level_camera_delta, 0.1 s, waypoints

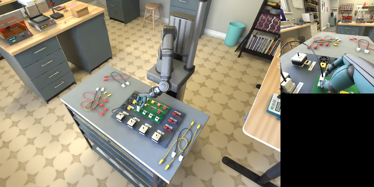R -50 850 678, -41 73 -55, -76 6 65, 4, tips 9 28 104, 13 51 105, 6 38 52. Base. Camera 1758, -4 73 68, 100 5 0

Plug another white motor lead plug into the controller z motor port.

R500503499500500500496t505525490i504479491m500500501 B500501500
